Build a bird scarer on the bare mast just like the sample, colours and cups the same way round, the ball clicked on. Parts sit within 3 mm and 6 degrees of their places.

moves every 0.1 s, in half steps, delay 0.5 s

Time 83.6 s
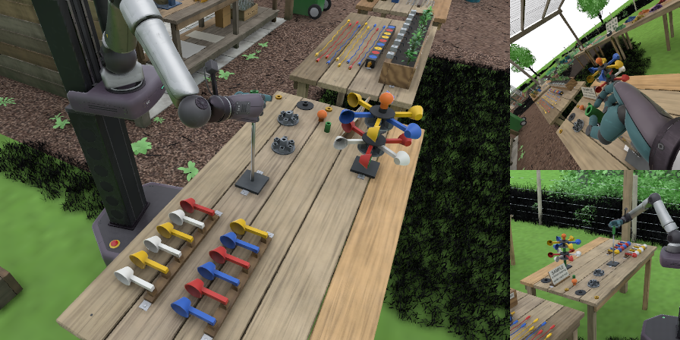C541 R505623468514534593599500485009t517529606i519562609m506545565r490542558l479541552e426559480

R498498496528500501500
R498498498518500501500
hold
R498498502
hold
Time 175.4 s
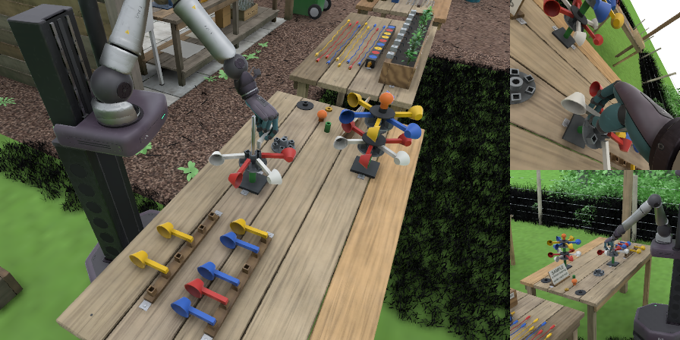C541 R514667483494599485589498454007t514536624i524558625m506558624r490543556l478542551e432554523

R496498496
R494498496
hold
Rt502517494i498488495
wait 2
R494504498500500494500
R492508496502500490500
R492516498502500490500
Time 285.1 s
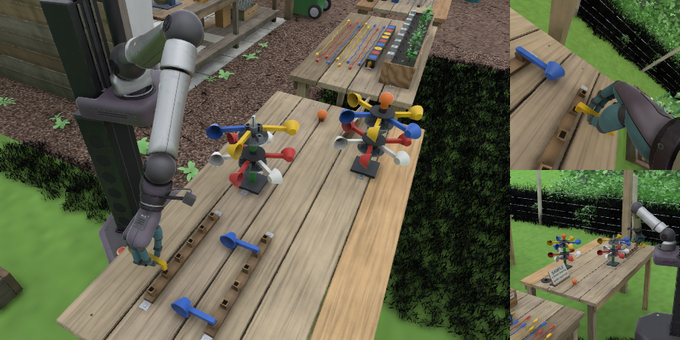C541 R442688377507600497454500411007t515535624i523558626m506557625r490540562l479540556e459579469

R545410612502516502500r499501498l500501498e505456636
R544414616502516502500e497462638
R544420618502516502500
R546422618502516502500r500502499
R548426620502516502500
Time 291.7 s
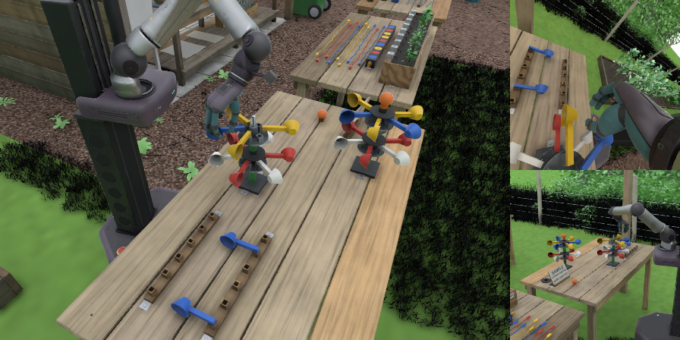C541 R484638442500600496419498442027t515526624i524568625m507567625r490540566l479539559e465567542

R481560363498486498500
R484564365500486498500
R486568367500484498500e510560382
R488570369498484498500
R492572371498482498500
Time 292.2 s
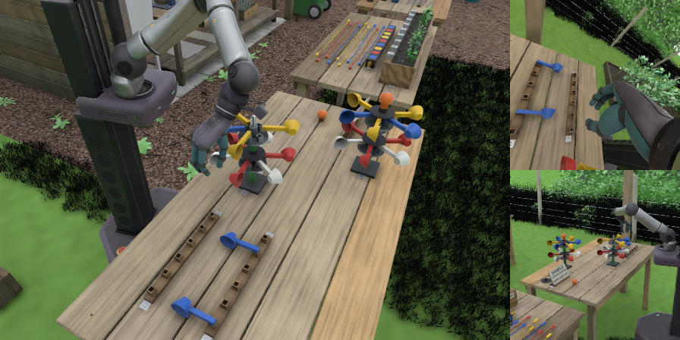C541 R478647413501600496423498437027t515526624i524568625m507567625r490540566l479539559e473571520

R494576374498480496500
R496578374498478496500
R498580374498478496500
R500582376498476496500
R502582382500474498500
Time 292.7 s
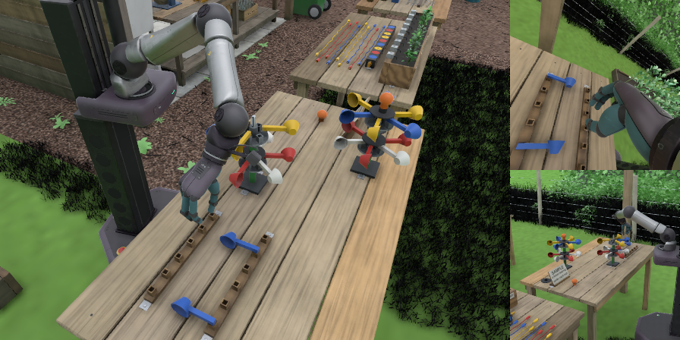C541 R475660386502600496429498429027t515526624i524568625m507567625r490540566l479539559e475582495

R501580390500474496500
R502570412500474496500
R503556436498478496500
R504534466
R505516486498492498500
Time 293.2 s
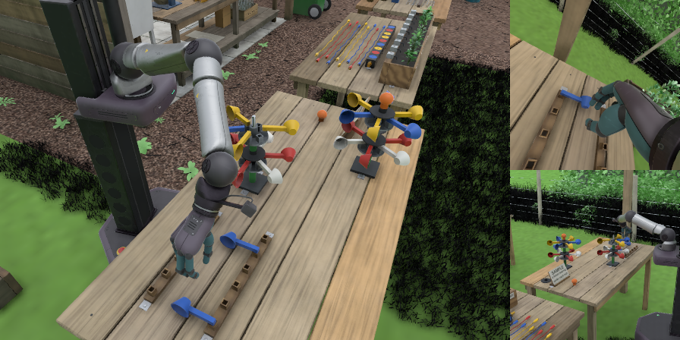C541 R474676359504600496441499419027t515526624i524568625m507567625r490540566l479539559e470597471

hold
hold
hold
hold
hold
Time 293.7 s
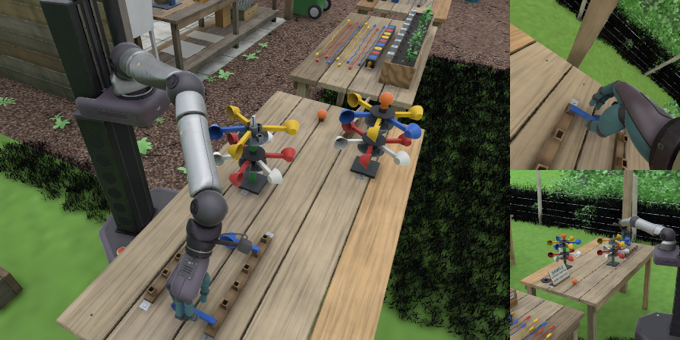C541 R475688344506600497454500411027t515526624i524568625m507567625r490540566l479539559e459612454

hold
R500496504
R500496506
hold
R500498504
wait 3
R500508500
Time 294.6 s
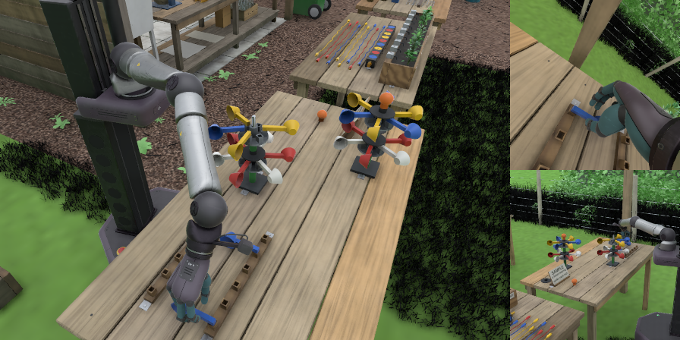C541 R475689344506600497455500411027t515526624i524568625m507567625r490540566l479539559e459612454

R500518500
R500530500500502500500
R500534500t500505500i500496500m500495500
R500530500
R500522500i500496500m500494500
R500510502t500504500i500496500m500494500
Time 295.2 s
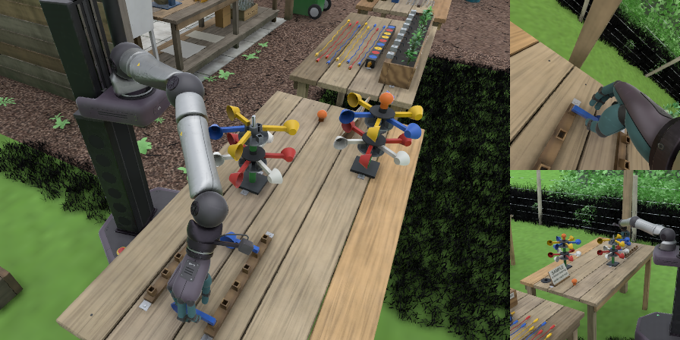C541 R475690344506600497455500411027t515526624i524568625m507567625r490540566l479539559e459613454

Ri500496500m500494500
R500500502t500504500i500496500
Rt500504500i500496500m500499499
Rt499500500i500499500m500498499
R498496502t500507498i499498499m499495498r500500499l500500499
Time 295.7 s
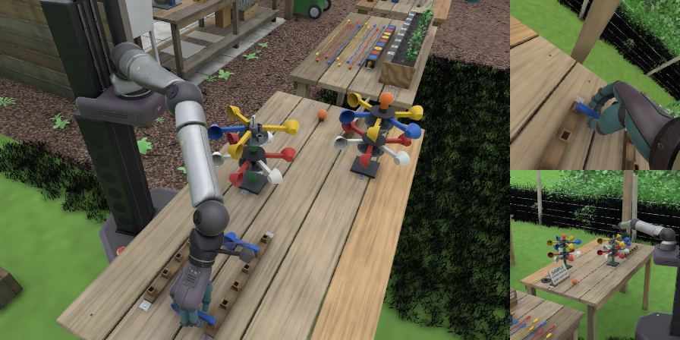C541 R476696343506600497454500411017t515530624i524563625m507561626r490540566l479539559e458618452

R498486504t501514495i499495498m499491496r500500497l501500497
R498472504t502519493i498492497m499489495
R496458504r500500497l501501497
R496452504500498500500i499492497r500500497l501501497
R496456504500494500500
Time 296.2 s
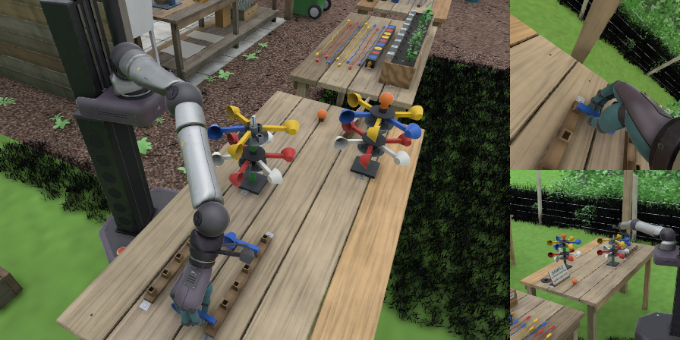C541 R476696343506600497454500411010t515533625i524559625m507558625r490540566l479539559e458619452

R498464506500488500500r500500497l500500498
R502464510500476500500r500500497l500500498
R505460516500466502500
R515448531500452502500
R524440549498440502500r500501498l500501499
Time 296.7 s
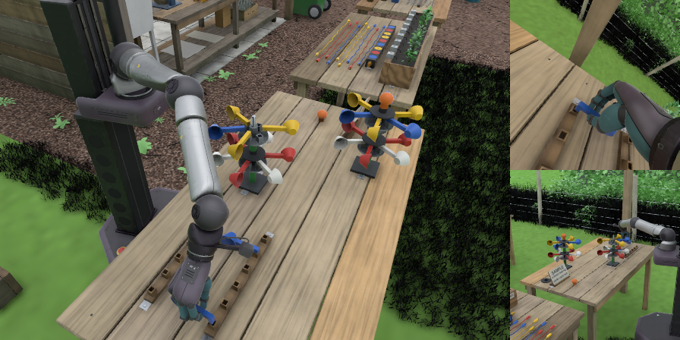C541 R475690344506600497455500411007t516535624i523558625m506556625r490540561l479540555e458614453

R535436568498430500500
R544436582498426500500
R550438594500424502500r499501499l500501499
R553438603500424502500
R555440609498424502500
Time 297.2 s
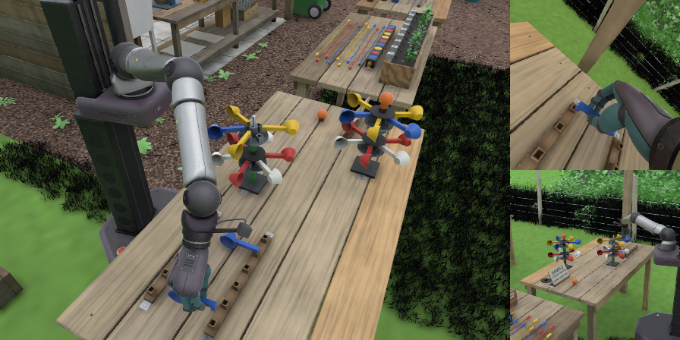C541 R477682346506600499475500403007t516535624i524558625m506556625r491540558l479540553e459603456

R557440613498424502500r500502499
R554440617498424500500
R552440619498424500500
R550442623498424500500
R548444624498422500500
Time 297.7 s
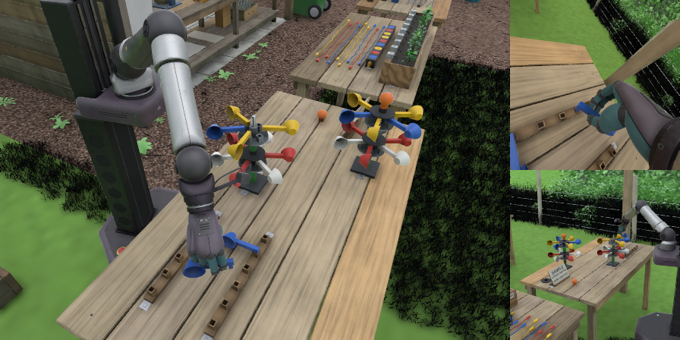C541 R485671362505600501521500402007t516535624i524558625m506556625r490541556l478541551e449577461

R546448626500424500500e436468507
R542450626500424500500e446474507
R538450628500424500500
R534452630500424500500
R532454632500424498500
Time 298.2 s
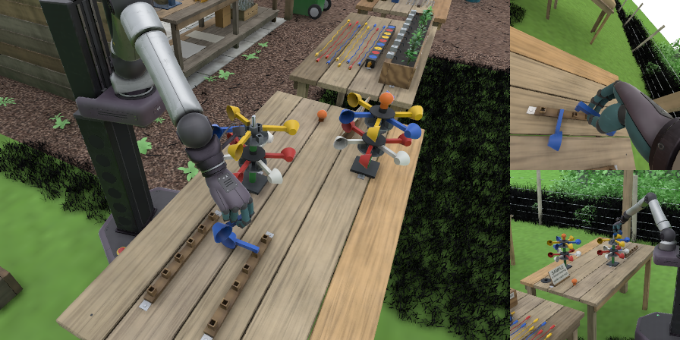C541 R498658388504600501572498431007t516535624i524558625m506556625r490543556l478542551e431561464

R530458634500424498500
R526462633502424500500
R522466633502424500500
R518470629502426500500
R512478623500432498500
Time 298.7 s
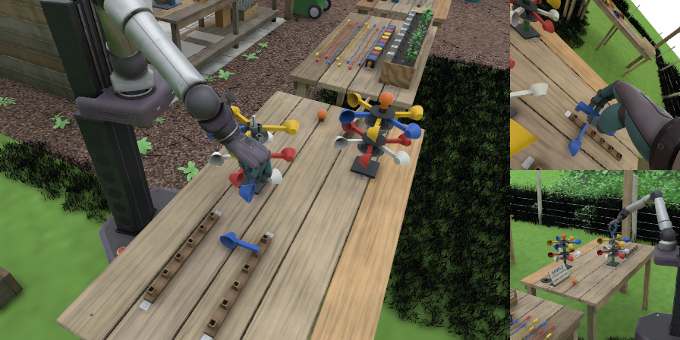C541 R507648414502600501598498478007t516535624i524558625m506556625r490543556l478542551e420554466

R507488600500442498500
R503498572500456498500
R500502540502474500500t500517494m499490496
R499502518
hold
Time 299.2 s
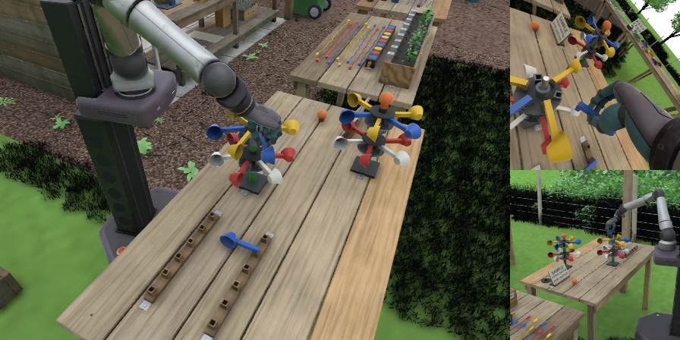C541 R512641441502600502595498531007t516535624i524558625m506556625r490543556l478542551e416553467

hold
hold
hold
hold
R498500500
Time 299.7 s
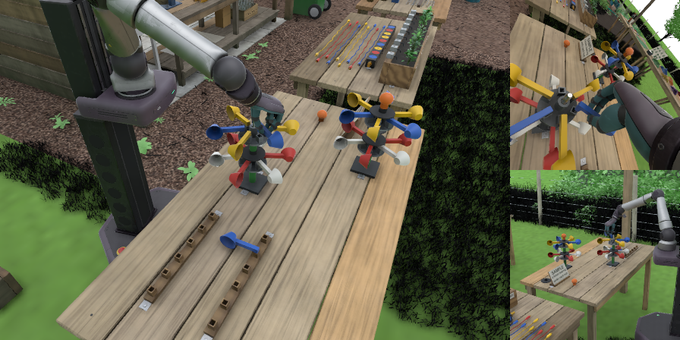C541 R513641453502600502585497553007t515535624i524558625m506556626r490543556l478542551e417554467

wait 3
R496502502498492496500
R496504502498486492500
R496508502498486494500
R498510502
R498514502500496498500
R498518502
R498520502
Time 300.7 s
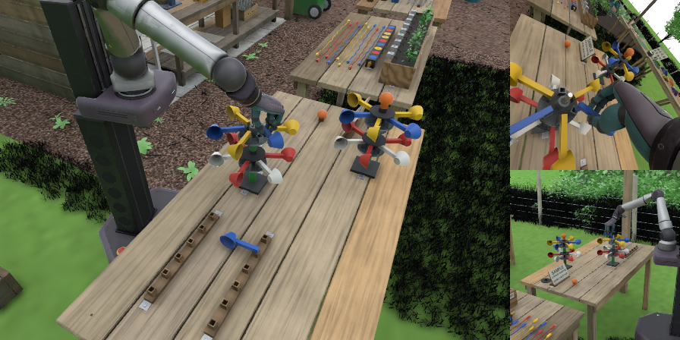C541 R513641453503600503584496555007t515535624i524558625m506556626r490543556l478542551e417554466

R498520502
R498518500
R498514500500502500500
R498508500
R498504502
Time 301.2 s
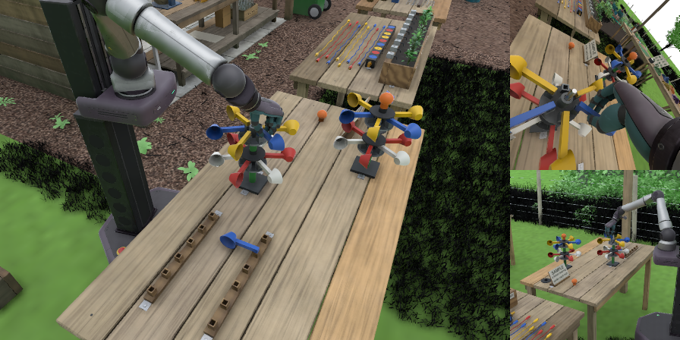C541 R513644453505600503580494559007t515535624i524558625m506556626r490543556l478542551e417556463

hold
hold
hold
R498500502t500513496i499494498m500492497
R498502502t500505499i500498499m500497499
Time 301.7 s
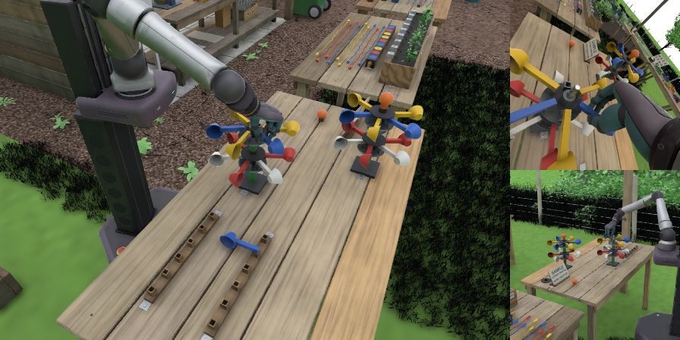C541 R513647453505600503581494559007t515535624i524558625m506556626r490543556l478542551e417557462

Rt500499500i500501500m500501500
R498498500t500497500i500504500m500503500
R496478500t500496499i500505500m500505499
R494456498t500492499i500509500m500512499r500498504l500499504
R489446487498498500500t500494500i500506500m500509499l500499503
R479450471498496500500t500497501i500504501m500505500r500498507l501498506
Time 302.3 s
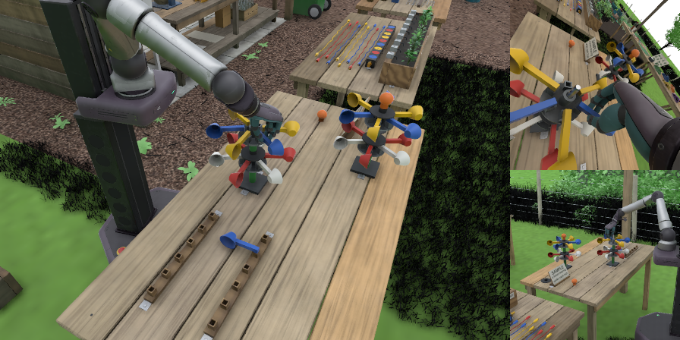C541 R513648453505600503581494558008t515534624i524558625m506557626r490543556l478542551e417557462

R465472438496490498500l500499503
R452500408494486498500r500500504l500500503
R447534387492480496500r500500502l500500502
R452560382490478496500r500500502
R459582388490476496500r500500502
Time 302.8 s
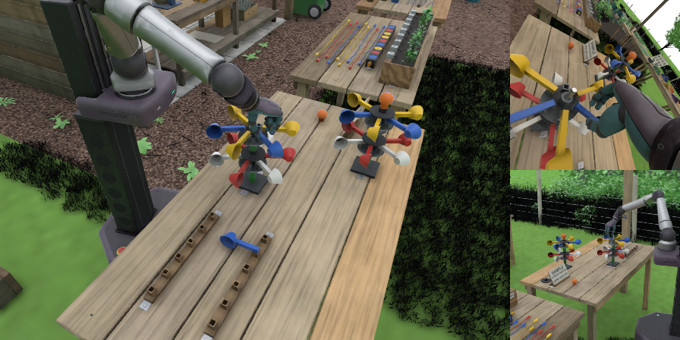C541 R512642452505600502581495559026t515526624i524567625m506568625r490541559l478541554e416556464

R467594394490476496500l501500501
R473604401490476496500
R479610403490476494500
R482614407490476494500
R486616411490476494500
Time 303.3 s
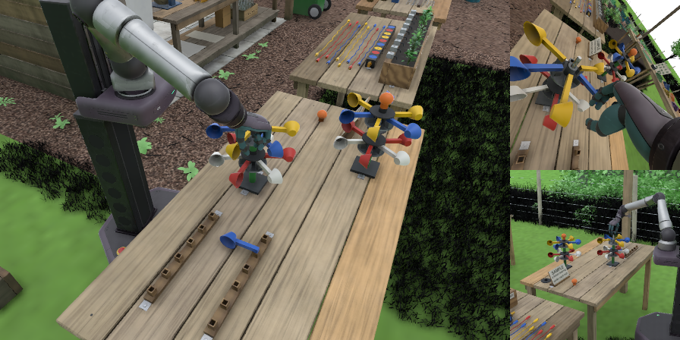C541 R504644434507600499574495567026t515527625i524567626m506568625r490540564l478540558e413561457

R488614415490476494500
R488610421490476494500
R491594437492478494500
R494572456492482494500
R495544476494488496500
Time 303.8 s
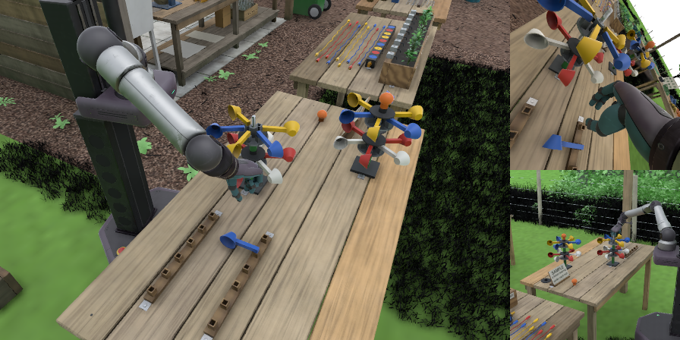C541 R499668411513599494560497580026t515527625i524567626m506568625r490541566l479540559e416581443

hold
hold
R498500500
hold
hold
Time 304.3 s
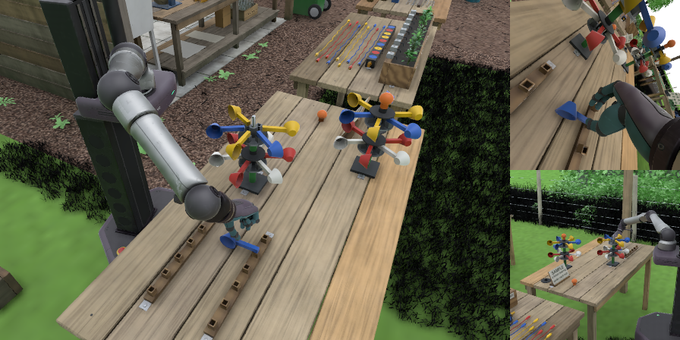C541 R497688396518598491547499588026t515527625i524567626m506568625r490541566l479540559e423604436

R500498502
hold
R502502502
R504512502
R506524500500502500500
R508532498
R506532498t500506500i500494500m500495500
R504528500
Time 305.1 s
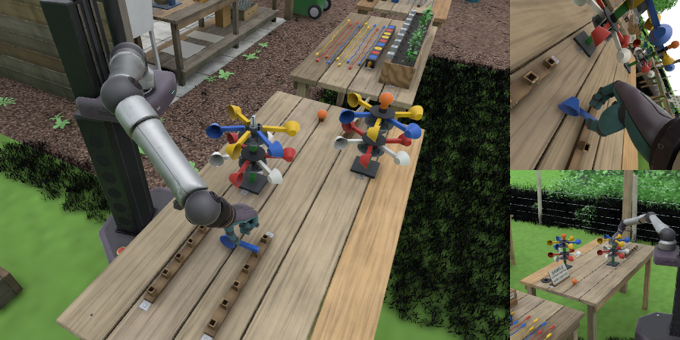C541 R497689395519598490545500589026t515527625i524567626m506568625r490541566l479540559e424607436

R502518500i500494500m500495500
Rt500505500i500494500m500495500
Rt500505500i500494500m500495500
Rt500505500m500495500
Rt500504499i499497499m500499500
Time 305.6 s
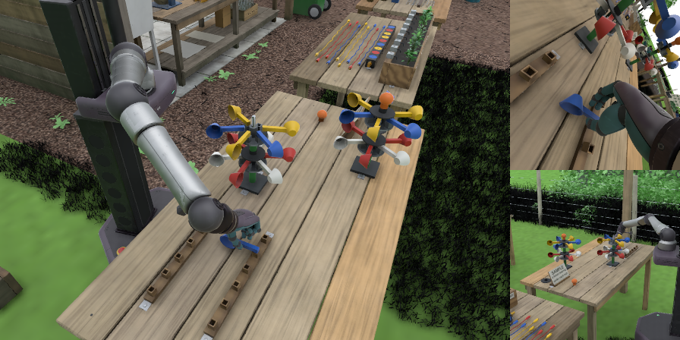C541 R499695395519598490546500589021t515529625i524565626m506565625r490541566l479540559e426611436

Rt501512496i498494498m500497498r500500498l500500499
R498492502t502518493i498491496m500494496r500500497l500500497
R498480502
R496462504t502517493i498490496m500493496r500500497l501500498
R496450504t502517493r500500497l501501498
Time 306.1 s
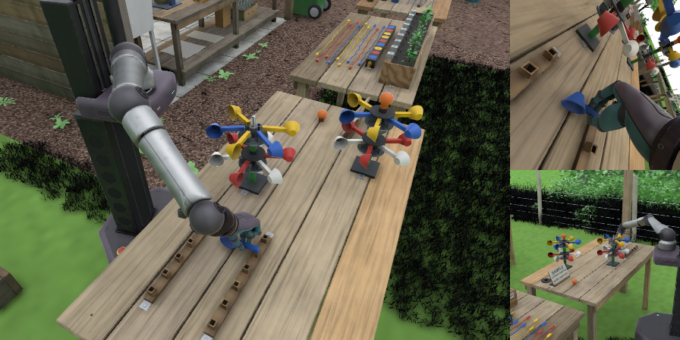C541 R499697395519598490546500589009t515534625i524558626m506559626r490541566l479540559e427613436

R498438504500506500500m499492497l501501498
R506430506500514502500r500500497l500500498
R521418511502528502500l500500498
R545402518502544502500r500501497l500500498
R567392525502560500500
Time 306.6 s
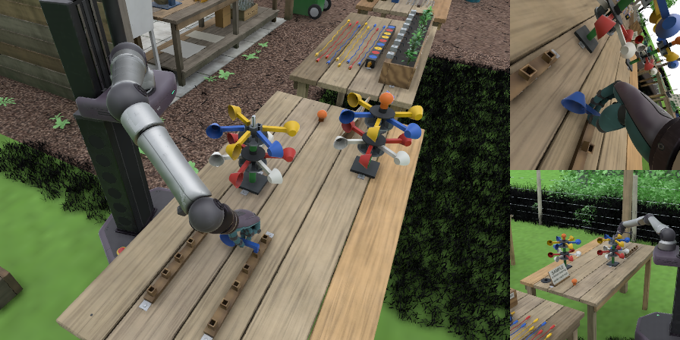C541 R499693395519598490546500589007t515536624i523558626m507558624r490541562l479540556e426611436

R582390534502568500500l500501498
R592394544504572500500r499501498
R597400555504574500500
R599406565504574498500
R597410575502572498500
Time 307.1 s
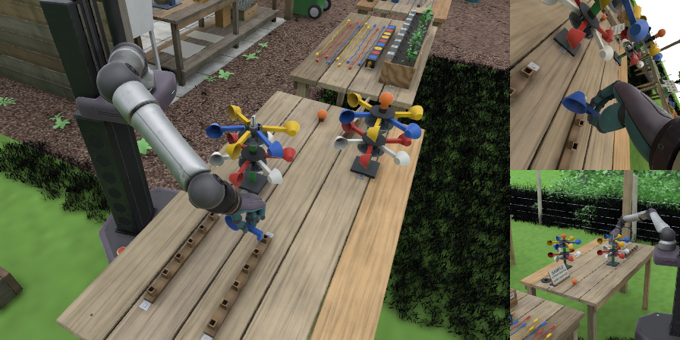C541 R503677396515598488561500579007t515536624i523558626m506558625r490541558l479540553e424599438

R590414586502570498500
R583418596502568498500
R573424608502564498500
R560428617502560498500
R542432626502556498500
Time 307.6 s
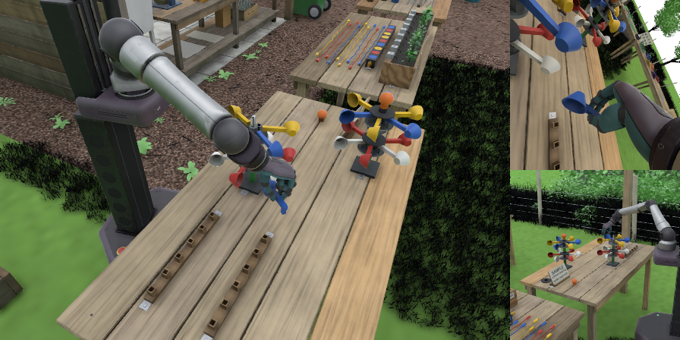C541 R523657406507598484592499539007t515536624i523558626m506558625r490542556l478541551e427578448

R524436633502552498500
R501444638502546498500
R483454639502540498500
R463464636502534498500t501517494r500501500
R446474634500528498500
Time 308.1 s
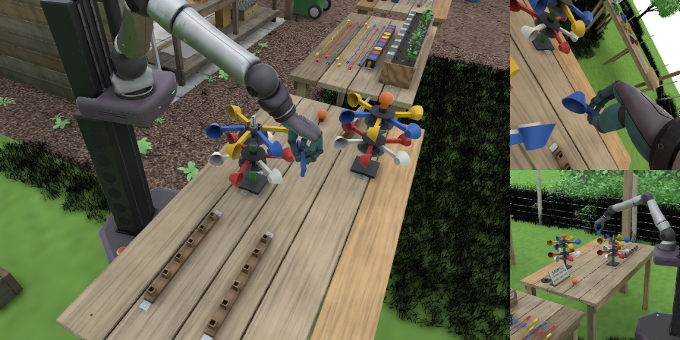C541 R538642426500599484600499494007t515536624i523558626m506558625r490542556l478541551e439559471

R430486627500524498500
R416500622502520500500
R409514610502516500500
R407530596502512500500
R420542572502508500500
